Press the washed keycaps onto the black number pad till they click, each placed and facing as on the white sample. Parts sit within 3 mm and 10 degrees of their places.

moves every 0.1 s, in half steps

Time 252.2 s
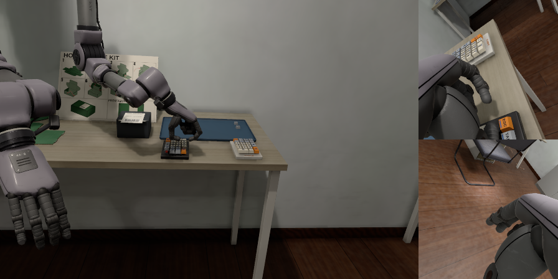C522 R432591368500600500570500429096t515488623i526605624m505606625r484606622l460602603e361530444 L486599490500600500404500474013t515474608i523435609m505456574r489460566l473462560e397542532

hold
hold
B500501500
B503507496
B508519489
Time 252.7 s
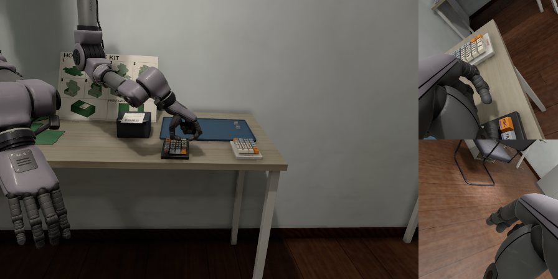C522 R432591368500600500570500429096t515488623i526605624m505606625r484606622l460602603e361530444 L487599489500600500403500474012t515472609i523435609m505456574r489460566l473462560e398542532

B513533482
B517545476
B521554471
B523557469
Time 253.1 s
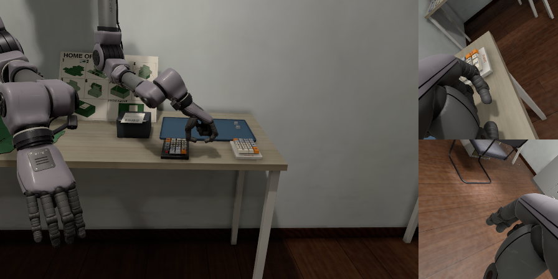C522 R440591371500600500565500424096t515488623i526605624m505606625r484606622l460602603e374530451 L503599488500600500402500480012t515472609i523435609m505456574r489460566l473462560e417542536

B524557469
B522552471
B518546475
B513534481
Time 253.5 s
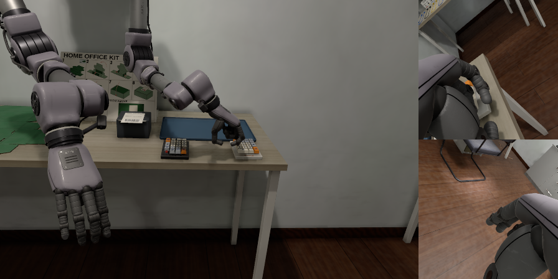C522 R451591372500600500559500419096t515488623i526605624m505606625r484606622l460602603e392530458 L523598484500600500401500489012t515472609i523435609m505456574r489460566l473462560e441542540

B508521488
hold
hold
hold
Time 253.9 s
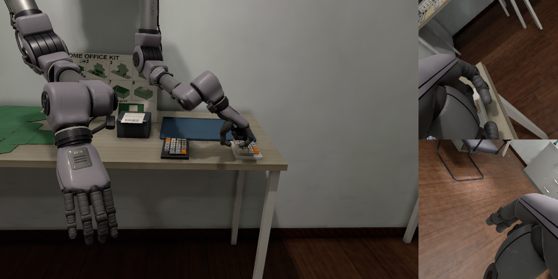C522 R453591373500600500557500418096t515488623i526605624m505606625r484606622l460602603e396530459 L528598483500600500400500491012t515472609i523435609m505456574r489460566l473462560e447542540

hold
hold
hold
hold
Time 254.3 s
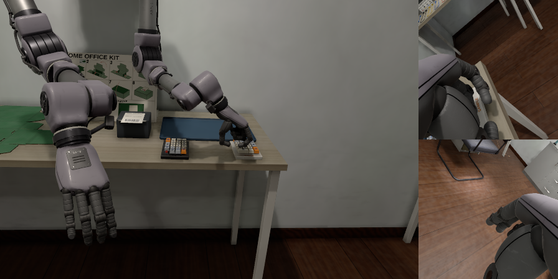C522 R453591373500600500557500418096t515488623i526605624m505606625r484606622l460602603e396530459 L527599483500600500400500491012t515472609i523435609m505456574r489460566l473462560e447542540

L502500518500514500500
L505500536500532500500
L507500562500552500500
L508500576500568500500
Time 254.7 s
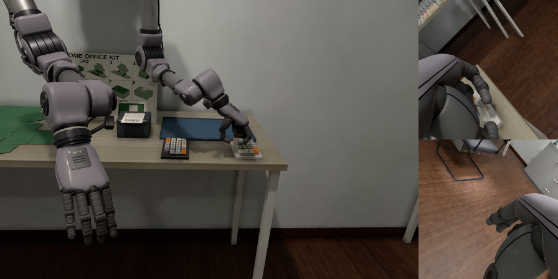C522 R453591373500600500557500418096t515488623i526605624m505606625r484606622l460602603e396530459 L528599491500600500401500517012t515472609i523435609m505456574r489460566l473462560e448542551

L511500586500576500500
L511500588500578500500
L511500586498578500500
L510498584498578500500
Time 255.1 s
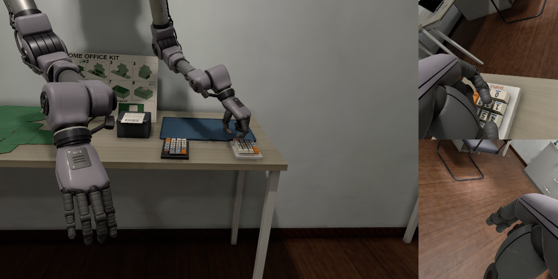C522 R453591373500600500557500418096t515488623i526605624m505606625r484606622l460602603e396530459 L530599509500600501425500566012t515472609i523435609m505456574r489460566l473462560e458533581

L511498588499578502500
L511500588500578502500
L511500578500570502500
L508500568499562502500
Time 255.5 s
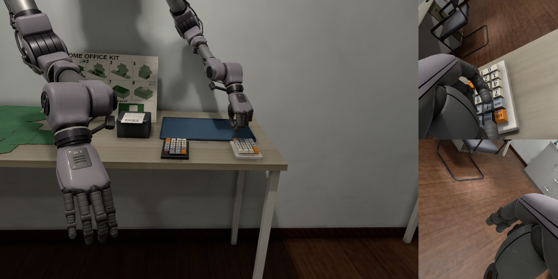C522 R453591373500600500557500418096t515488623i526605624m505606625r484606622l460602603e396530459 L532599525500600501468499595012t515472609i523435609m505456574r489460566l473462560e479512602

L510500567499560502500
L512500567500556500500
L509498564500556500500
L508500568500562502500
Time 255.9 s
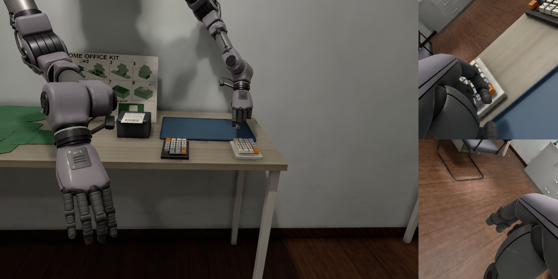C522 R453591373500600500557500418096t515488623i526605624m505606625r484606622l460602603e396530459 L533599539501600500508500600012t515472609i523435609m505456574r489460566l473462560e497495605

L510498576500570502500
L512496582500576502500
L511496586500578502500
L510498584501578504500
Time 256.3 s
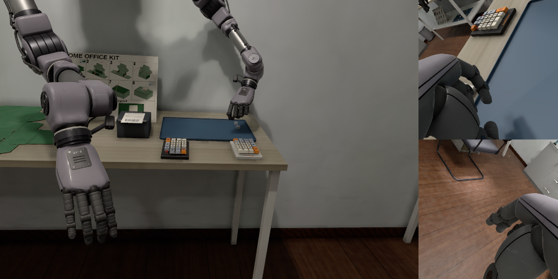C522 R453591373500600500557500418096t515488623i526605624m505606625r484606622l460602603e396530459 L535598556501600500558500581012t515472609i523435609m505456574r489460566l473462560e503491601

L511500586501576504500
L511504586502576501500
L511506586502576501500
L509518580502572501500
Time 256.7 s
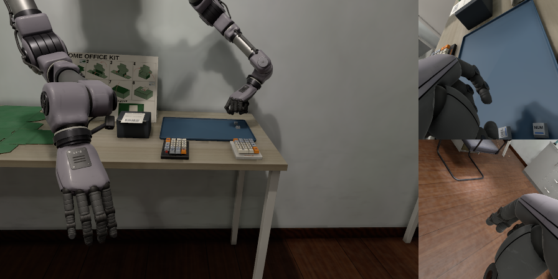C522 R453591373500600500557500418096t515488623i526605624m505606625r484606622l460602603e396530459 L538599573500600499592500540012t515472609i523435609m505456574r489460566l473462560e503497597

L508532568502562501500
L503542547502544500500
L502546526502524500500
L501534512504510501500
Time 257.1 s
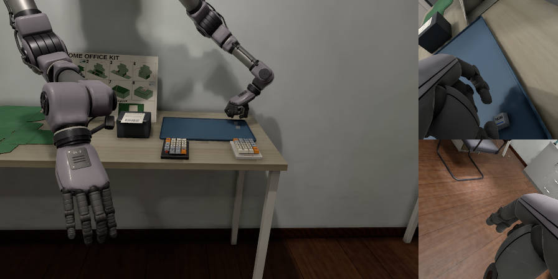C522 R453591373500600500557500418096t515488623i526605624m505606625r484606622l460602603e396530459 L538607582500600498599500514012t515472609i523435609m505456574r489460566l473462560e501509589

L499518502
hold
hold
hold
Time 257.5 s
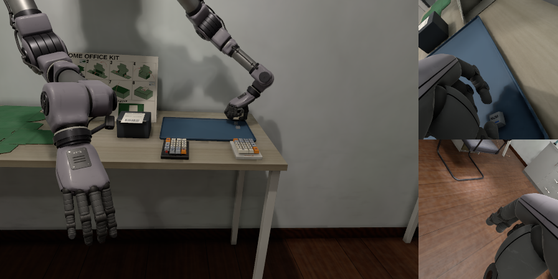C522 R453591373500600500557500418096t515488623i526605624m505606625r484606622l460602603e396530459 L538609582500600500599500514012t515472609i523435609m505456574r489460566l473462560e501511586

L502508500
L502518500500500498500
L500520498
L498518499t500502500i500501500
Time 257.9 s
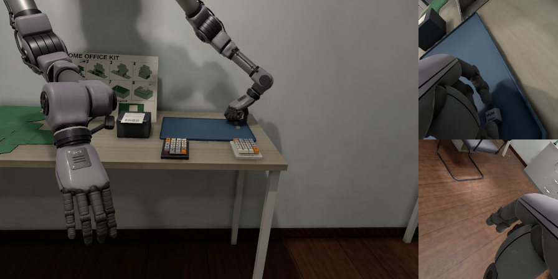C522 R453591373500600500557500418096t515488623i526605624m505606625r484606622l460602603e396530459 L538612582500600500599500514012t515472609i523435609m505456574r489460566l473462560e501513583

L500510500t500499500i500505500
L502506500t500498500
L500502500t500496500i499505500
Lt500496500i500505500
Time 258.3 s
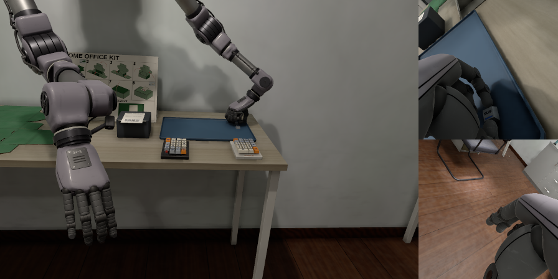C522 R453591373500600500557500418096t515488623i526605624m505606625r484606622l460602603e396530459 L538613581500600500599500514007t515470609i522441609m505456574r489460566l473462560e501515581

Lt500496500i500505500
Lt500497500i499505500
Lt500500499i500501499
Lm500500498r500500498l500500498
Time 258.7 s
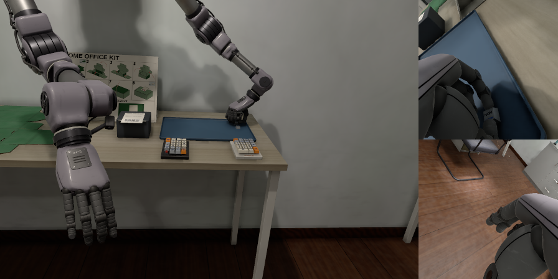C522 R453591373500600500557500418096t515488623i526605624m505606625r484606622l460602603e396530459 L538613581501600500599499514005t515469609i522443610m505456574r489460566l473462559e501515581

hold
Lt501497499i500503499m500500497r500500498l500500498
L500496500
L500478498500498500500r500500499
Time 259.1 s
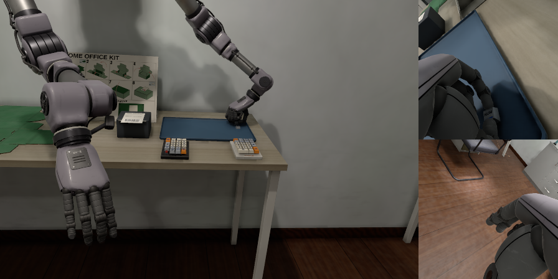C522 R453591373500600500557500418096t515488623i526605624m505606625r484606622l460602603e396530459 L538612581501600500599499514005t516469608i522443610m505456571r489460563l473462557e501514581

L496456491500494500500
L478446462500478500500l500499499
L457450426500460500500
L438470400499446502500
